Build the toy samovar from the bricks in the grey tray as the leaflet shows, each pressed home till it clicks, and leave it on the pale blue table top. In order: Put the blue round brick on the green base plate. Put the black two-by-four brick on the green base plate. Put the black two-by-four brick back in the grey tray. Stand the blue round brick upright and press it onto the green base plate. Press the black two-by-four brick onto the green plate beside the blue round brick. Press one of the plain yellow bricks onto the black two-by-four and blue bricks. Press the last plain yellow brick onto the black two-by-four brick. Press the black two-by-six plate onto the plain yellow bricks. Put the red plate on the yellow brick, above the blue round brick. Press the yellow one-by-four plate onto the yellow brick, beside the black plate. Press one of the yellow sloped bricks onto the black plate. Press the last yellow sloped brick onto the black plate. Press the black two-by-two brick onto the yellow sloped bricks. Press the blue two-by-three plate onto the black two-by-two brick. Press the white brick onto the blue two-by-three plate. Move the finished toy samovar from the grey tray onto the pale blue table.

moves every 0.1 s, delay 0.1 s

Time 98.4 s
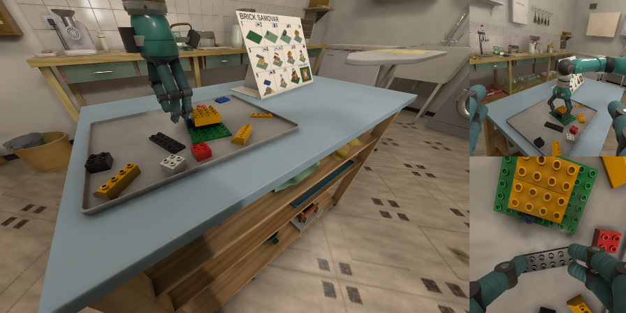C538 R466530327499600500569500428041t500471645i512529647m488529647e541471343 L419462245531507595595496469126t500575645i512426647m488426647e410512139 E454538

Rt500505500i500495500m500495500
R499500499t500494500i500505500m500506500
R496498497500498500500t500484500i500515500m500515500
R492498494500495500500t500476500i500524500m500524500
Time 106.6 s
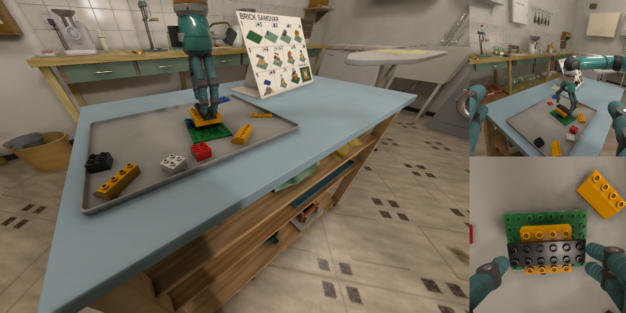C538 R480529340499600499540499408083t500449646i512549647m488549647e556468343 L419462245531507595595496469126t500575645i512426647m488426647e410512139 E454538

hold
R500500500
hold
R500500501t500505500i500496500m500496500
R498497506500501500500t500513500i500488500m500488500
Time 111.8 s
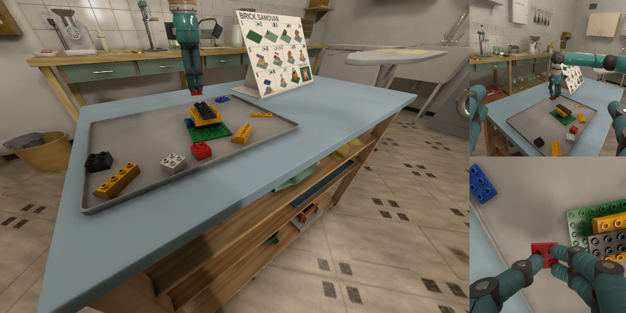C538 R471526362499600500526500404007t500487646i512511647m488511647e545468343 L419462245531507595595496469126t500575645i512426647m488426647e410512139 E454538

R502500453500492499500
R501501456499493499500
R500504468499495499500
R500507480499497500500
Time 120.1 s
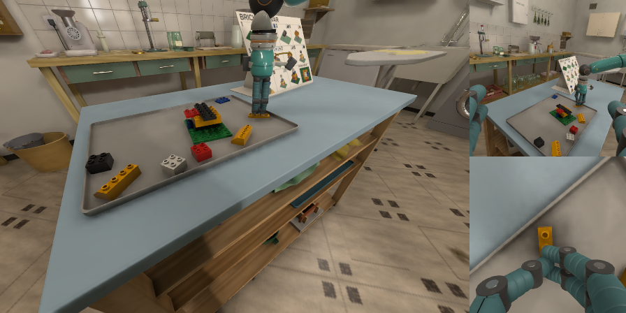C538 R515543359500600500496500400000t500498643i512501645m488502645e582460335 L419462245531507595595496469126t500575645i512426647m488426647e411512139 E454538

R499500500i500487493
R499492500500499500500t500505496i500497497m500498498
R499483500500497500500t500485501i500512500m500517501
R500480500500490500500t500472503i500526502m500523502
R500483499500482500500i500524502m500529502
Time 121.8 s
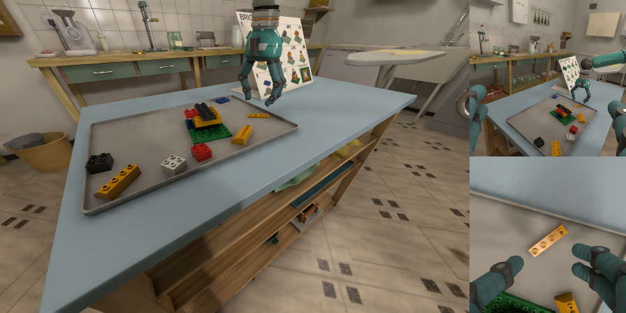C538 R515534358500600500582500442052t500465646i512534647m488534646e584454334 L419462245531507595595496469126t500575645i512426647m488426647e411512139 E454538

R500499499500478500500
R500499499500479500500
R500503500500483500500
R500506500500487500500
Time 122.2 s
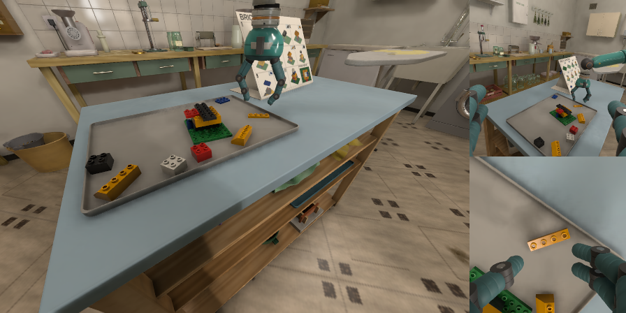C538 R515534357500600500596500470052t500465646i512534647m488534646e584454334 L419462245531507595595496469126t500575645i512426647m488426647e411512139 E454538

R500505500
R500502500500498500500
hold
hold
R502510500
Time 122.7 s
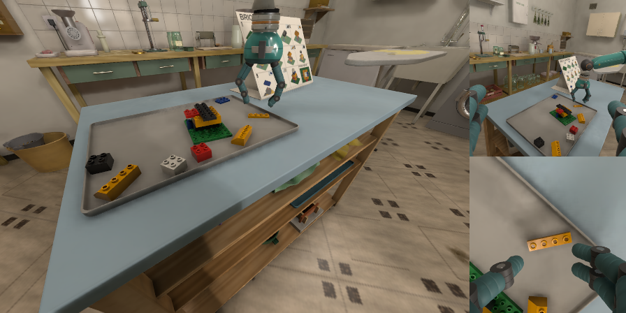C538 R515535357500600500598500479052t500465646i512534647m488534646e584455334 L419462245531507595595496469126t500575645i512426647m488426647e411512139 E454538

R504519500
R503521500
R501515500
R500509500
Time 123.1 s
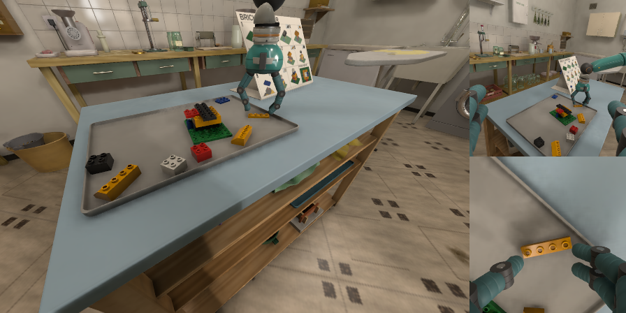C538 R516542357500600500598500479052t500465646i512534647m488534646e584457334 L419462245531507595595496469126t500575645i512426647m488426647e411512139 E454538

hold
hold
hold
Rt500509500i500492500m500492500
Rt500512500i500488500m500488500
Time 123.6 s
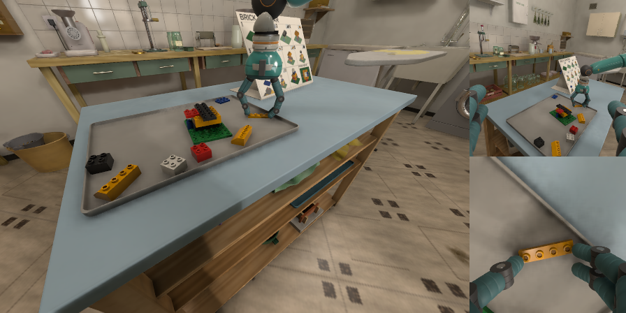C538 R516544357500600500598501479052t500465646i512534647m488534646e584459335 L419462245531507595595496469126t500575645i512426647m488426647e411512139 E454538

Rt500509500i500488500m500488500
R501500500t500504499i500497499m500499500
Rt500509497i500492498m500497499
Rt500510497i500492498m500497499
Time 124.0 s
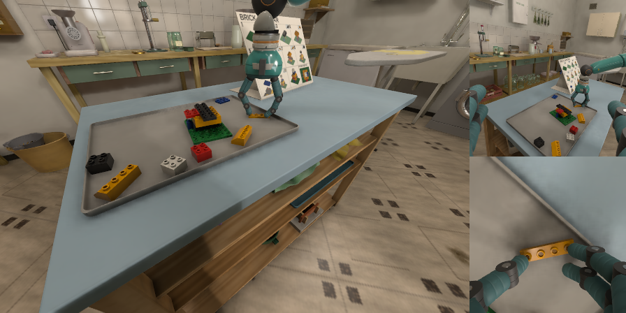C538 R516543357499600500598501479039t500471646i512529647m488524647e584458335 L419462245531507595595496469126t500575645i512426647m488426647e411512139 E454538

Rt500510498i500492499
Ri500491498m500496499
Rt500509498
R500502500499500500500t500510497i500490498m500497499
R499499499499497500500i500489497
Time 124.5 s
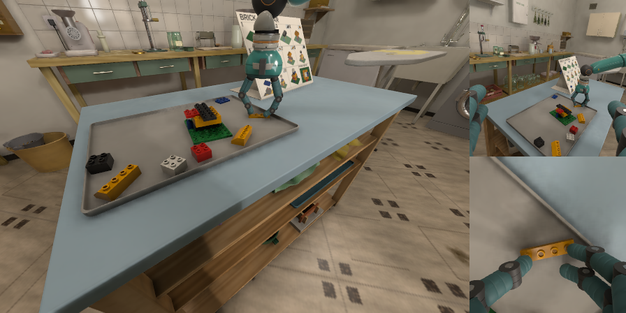C538 R516543357499600500598501479033t500475645i512529647m488520645e584458335 L419462245531507595595496469126t500575645i512426647m488426647e411512139 E454538

R497493498500493500500t500511496i500488497m500497499
R493489496500487500500
R489489494499478500500t500512496i500486497m500497499
R485492492499472500500
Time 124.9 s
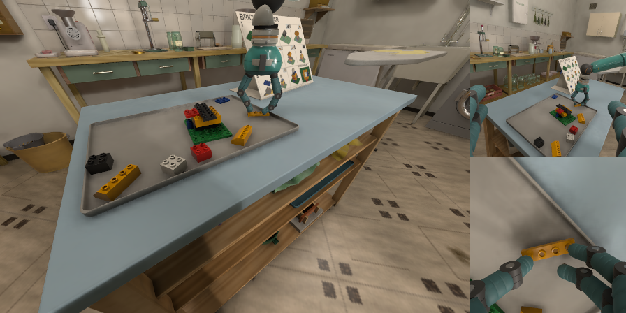C538 R515541357499600500599501489030t500476645i512530647m488517644e583458335 L419462245531507595595496469126t500575645i512426647m488426647e411512139 E454538

R484492492500469500500t500513496i500484496m500498499
R484492492500469500500
R484492492500469499500t500514495i500482495m500497499
R484492492499469499500
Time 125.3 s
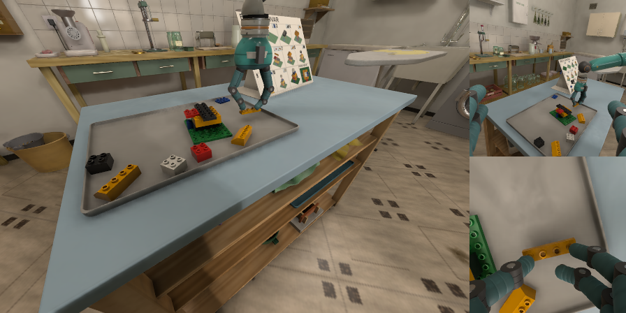C538 R508537353499600500594501533029t500477644i512531647m488515643e580459336 L419462245531507595595496469126t500575645i512426647m488426647e411512139 E454538

R483492491499468500500t500516495i500480495
R484492492499469500500e487501505
R484493491500469500500t500517493i500479494m500497499
R484492491500469500500
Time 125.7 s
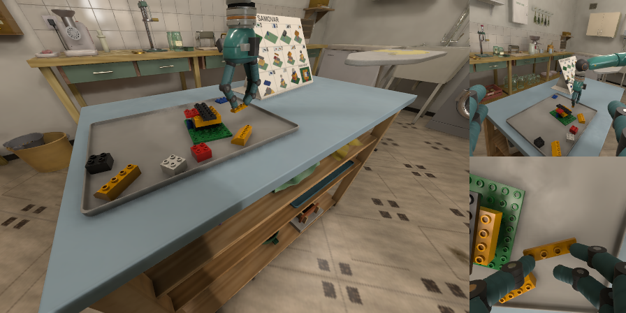C538 R501533350500600499569501572027t500478644i512532648m488513643e575461338 L419462245531507595595496469126t500575645i512426647m488426647e410512139 E454538

R484491492500468500500t500518493i500476493m500497499
R484493492499468499500
R484492492499469499500
R484492492499470500500
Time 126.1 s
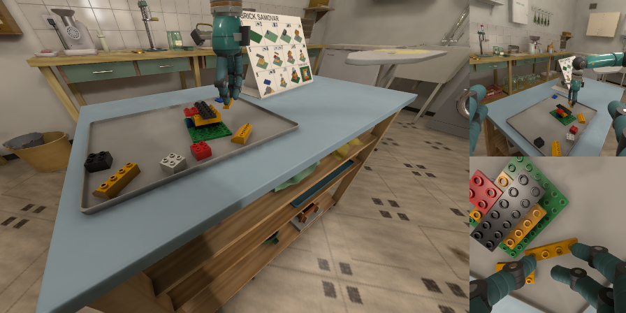C538 R494529346500600500528500596025t500479644i512533648m488510642e569462340 L419461246531507595595496469126t500575645i512426647m488426647e410511139 E454538

R485493492500470500500
R488496493500474500500
R491501495500482500500
R495504498500490500500
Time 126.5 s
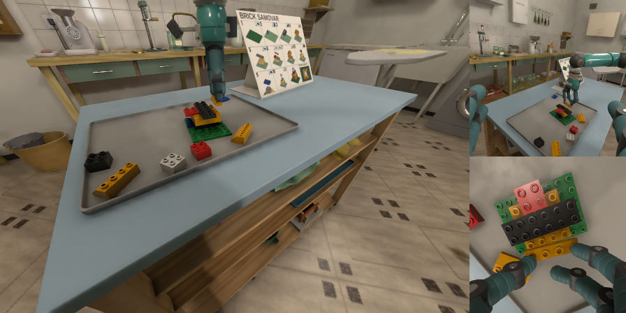C538 R488526343501600500485500599025t500479644i512533648m488510642e563463342 L419461246531507595595496469126t500575645i512426647m488426647e410512139 E454538

R498503499500496500500
hold
hold
R501503499500501502500
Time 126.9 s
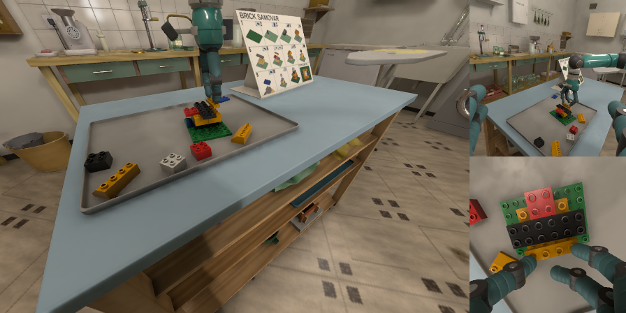C538 R487527342501600500476500597025t500479644i512533648m488510642e562464342 L419461246531507595595496469126t500575645i512426647m488426647e410512139 E454538

R502506499501502503500
R502508499501502502500
R501507500
R500504500
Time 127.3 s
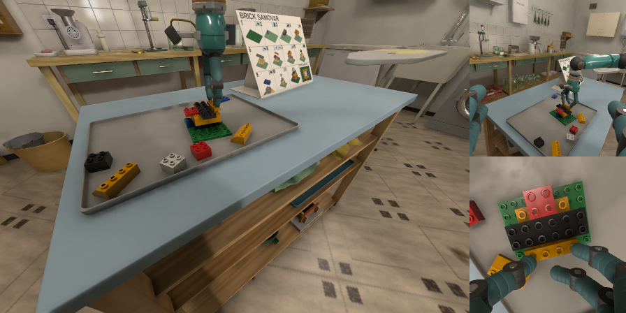C538 R487529342498600501478498598025t500479644i512533648m488510642e564465342 L419461245531507595595496469126t500575645i512426647m488426647e410512139 E454538

hold
R500501500500500500500
hold
R500502500
R500506500
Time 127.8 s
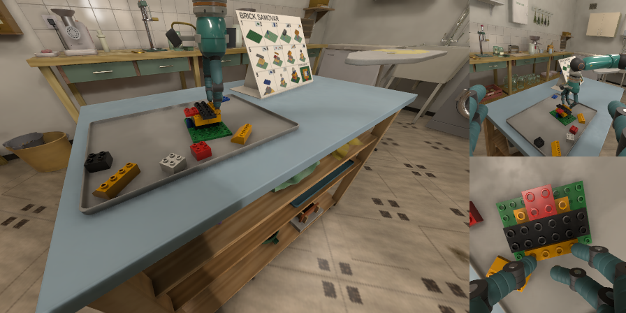C538 R487530342497600501479498598025t500480644i512533648m488510642e564465342 L419461246531507595595496469126t500575645i512426647m488426647e410512139 E454538

R500511500
R500514500
R500516500
R500517500
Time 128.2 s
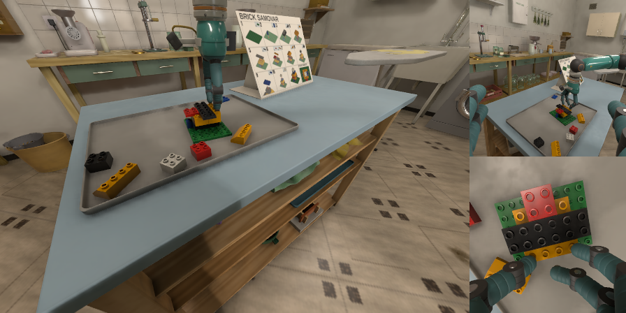C538 R487531342497600502479497598025t500479644i512534647m488510642e564466342 L419462245531507595595496469126t500575645i512426647m488426647e410512139 E454538

R499501502500500500500
hold
hold
hold
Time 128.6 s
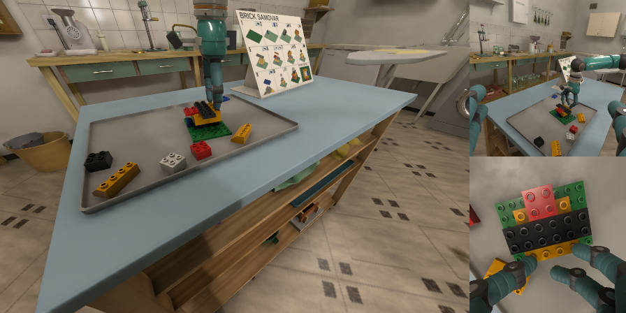C538 R487531342496600503479497598025t500480644i512534647m488510642e565465341 L419462246531507595595495469126t500575645i512426647m488426647e410512139 E454538

hold
R500502501i500476494
R499502502t500510495i500479495m500504501
R499502504t500494500i500493498m500519504
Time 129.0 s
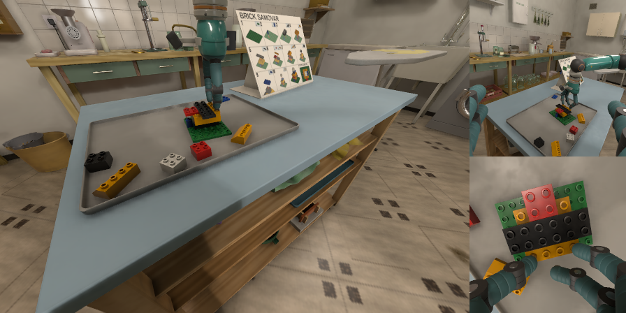C538 R487531342496600503479497598025t500480644i512534647m488510642e565465342 L419461245531507595595496469126t500575645i512426647m488426647e410512139 E454538

R499501504t500478502i500507499m500528505
R499500503t500475502i500512500m500529504
R500497502t500473501i500515500m500521501
R500490501500504500500t500486500i500508500m500512500
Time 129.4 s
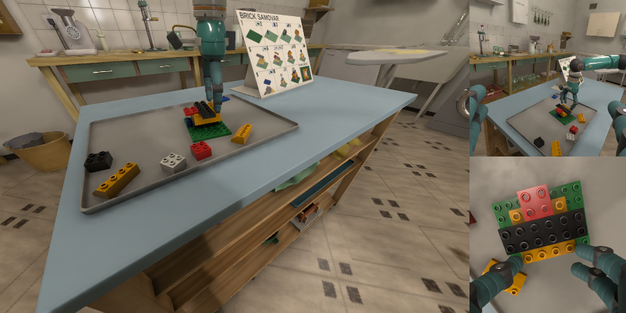C538 R487531343496600502479497598061t500460646i512540647m488537647e564466341 L419461246531507595595496469126t500575645i512426647m488426647e410511139 E454538

R501485499500510501500t500496500
R503490497501520501500t500502500
R504496496501529502500
R505500495501533503500
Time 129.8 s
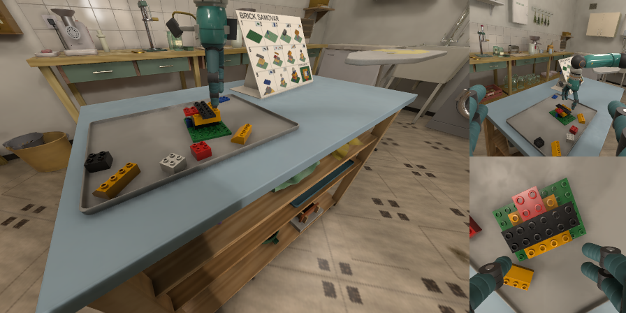C538 R487526343496600504500496600075t500453645i512545647m488545647e565464341 L419461245531507595595496469126t500575645i512426647m488426647e410512139 E454538

R505501495501534503500
R505501495501534502500
R505501495501534502500
R505501495501535502500
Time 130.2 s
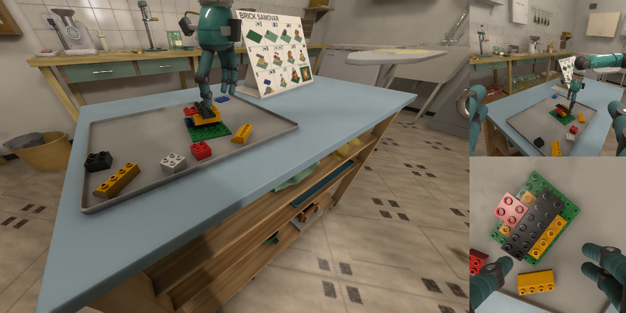C538 R490527341495600507549496587074t500453645i512545647m488545647e568463341 L419461245531507595595496469126t500575645i512426647m488426647e410512139 E454538

R505500494501535502500
R504500495502535502500
R504501495502534502500e499499500
R504501494502534501500e497500501
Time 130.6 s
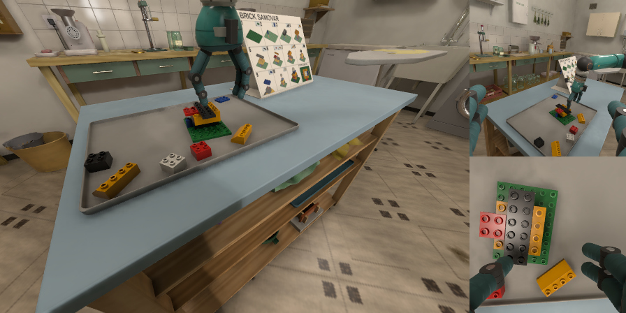C538 R492527339497599511586497551074t500453645i512545647m488545647e569464341 L419461245531507595595496469126t500575645i512426647m488426647e410512139 E454538

R504500495503535500500e496502502
R504501495503535500500
R504500495503535500500
R504501494503535500500
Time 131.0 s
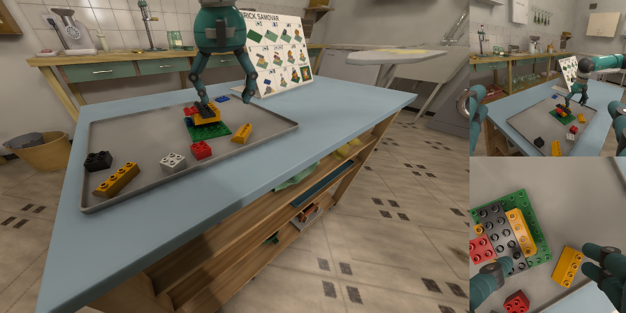C538 R494527337503599515600497502074t500453645i512545647m488545647e567464341 L419461246531507595595496469126t500575645i512426647m488426647e410511139 E454538

R504501495503534500500
R505501495503534500500
R505501495503535500500
R504501495503535500500
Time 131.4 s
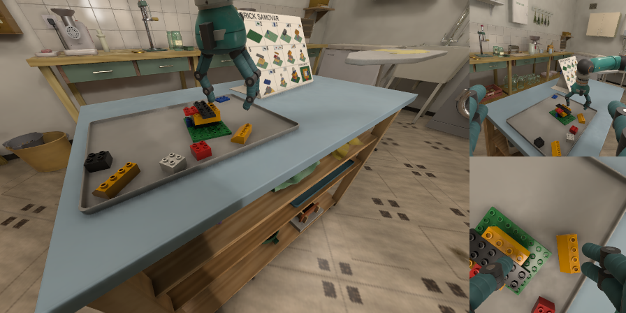C538 R496527334511598515588497452074t500453645i512545647m488545647e564467342 L419461246531507595595496469126t500575645i512426647m488426647e410511139 E454538

R504500495502535499500
R504500495502534498500
R504501496502535497500
R504501496501535498500e496495501
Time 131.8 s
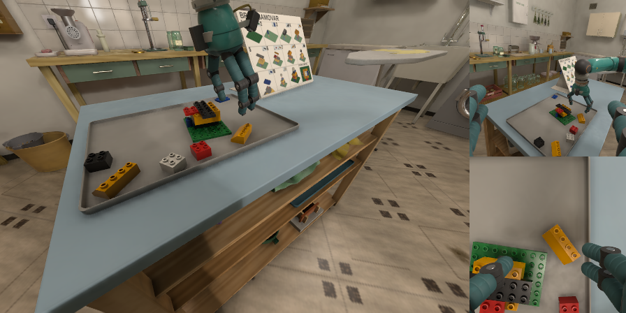C538 R498527332520598510553498415074t500453645i512545647m488545647e561469342 L419461246531507595595496469126t500575645i512426647m488426647e410511139 E454538

R505501496501535498500e498488501
R505500497502534498500
R504501496502534498500
R505504496501534498500
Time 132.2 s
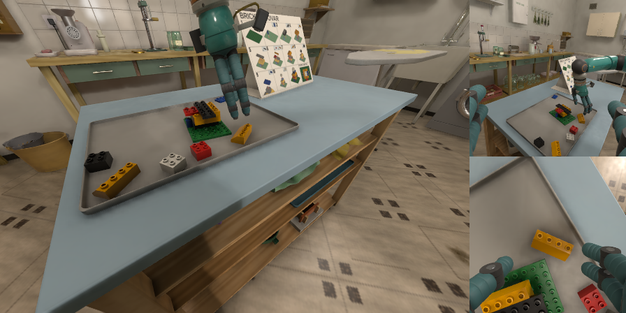C538 R500528330525597499504498400074t500453645i512545647m488545647e560467342 L419461245531507595595496469126t500575645i512426647m488426647e410511139 E454538

R505509496501532498500
R503517498501521498500
R502521499501510499500
R501514500
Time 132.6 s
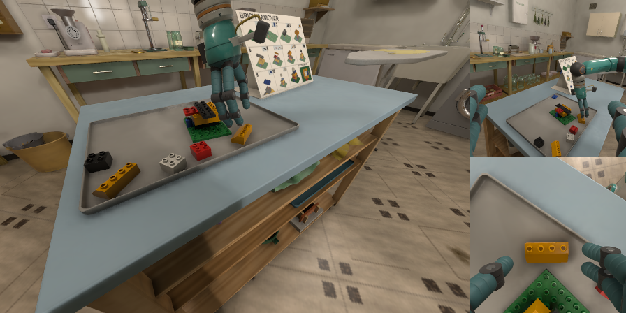C538 R501533329526596490466500406074t500453645i512545647m488545647e561469342 L419461246531507595595496469126t500575645i512426647m488426647e410512139 E454538

R500505500500501500500
hold
hold
R501509500500499501500
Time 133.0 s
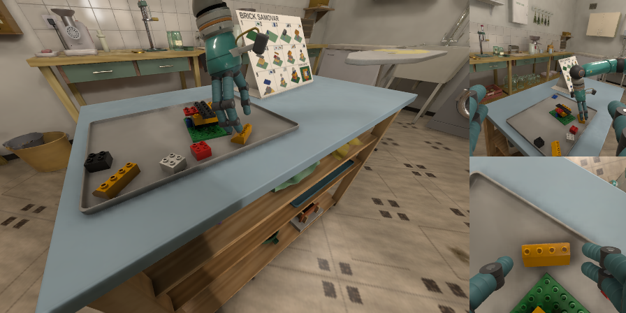C538 R502535329526596490464500407074t500453645i512545647m488545647e561471342 L419461246531507595595496469126t500575645i512426647m488426647e410511139 E454538

R502518501500498502500
R502519501
R500515501
R500509500
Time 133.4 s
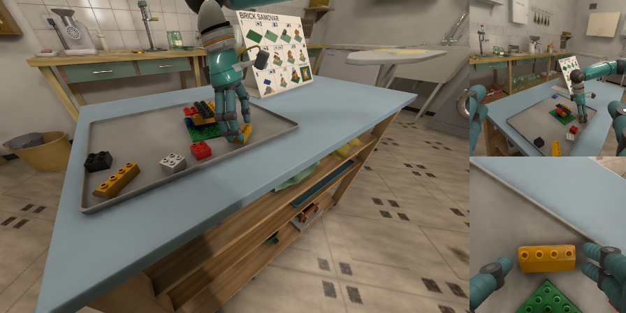C538 R502542329525596490465499406074t500453645i512545647m488545647e562473341 L419461246531507595595496469126t500575645i512426647m488426647e410512139 E454538

hold
hold
Rt500505500i500495500m500495500
hold
Rt500505500i500495500
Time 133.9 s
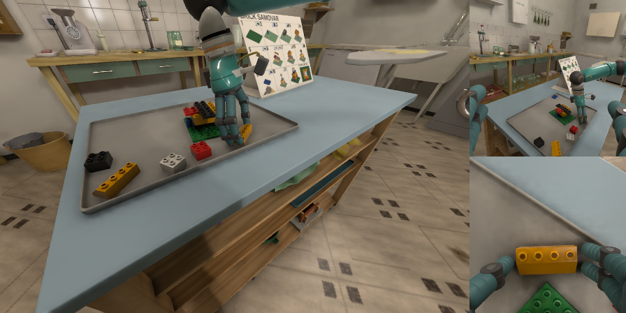C538 R502543329525596490465499406071t500456645i512543647m488544647e562474341 L419461246531507595595496469126t500575645i512426647m488426647e410511139 E454538

Rt500505500i500495500m500495500
Rt500505500i500495500m500495500
Rt500505500i500495500m500495500
Rt500499500i500500499m500495500
Rt500504500i500497500m500497500
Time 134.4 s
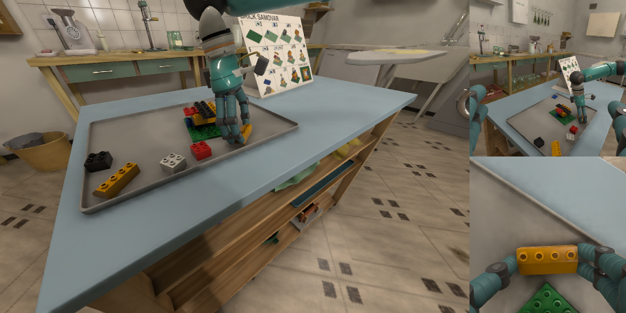C538 R502543329525596490465499406061t500460645i512538647m488539647e562474341 L419461246531507595595496469126t500575645i512426647m488426647e410512139 E454538

Rt500514498i500490499m500491499
Rt500523495i500483497m500485497
R500495500t500525494i500481497m500482497
R499484500t500525494i500480496m500480496
R497471500500495500500t500524494
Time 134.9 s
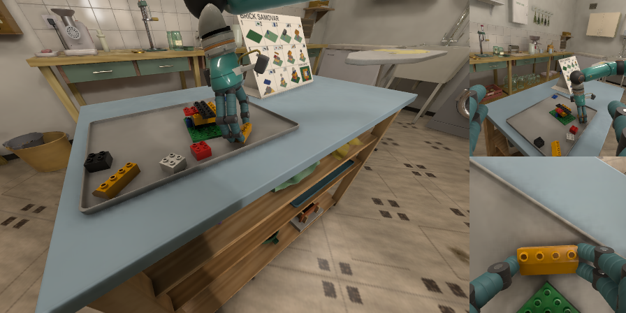C538 R502541329525596490465499406058t500463645i512538646m488538647e562474341 L419461246531507595595496469126t500575645i512426647m488426647e410512139 E454538

R495460501499487500500
R492463502499478500500
R490479502499471500500
R488492503500467500500e485491502
